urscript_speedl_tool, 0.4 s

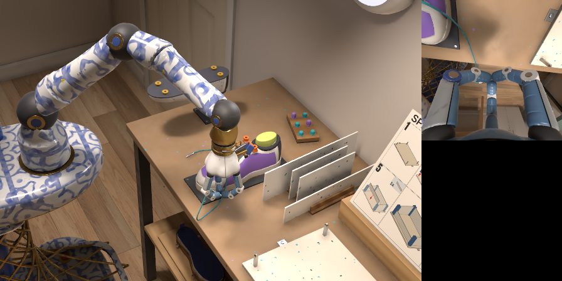R 47 1198 1193, -2 100 -10, 16 -9 -98, 4, tips 0 -10 131, 9 4 133, -9 5 132. Base. Camera 1313, 1 65 76, 100 -2 0

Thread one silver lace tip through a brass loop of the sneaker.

speedl(in_tool([0.067, 0.072, 0.188, 0.18, 0.06, -0.07]), a=5)
rq_move(255)
set_thumb([0.000, 0.000, 0.000])
set_index([0.000, 0.000, 0.000])
set_middle([0.000, 0.000, 0.000])
set_base([0.000, 0.000, 0.000])
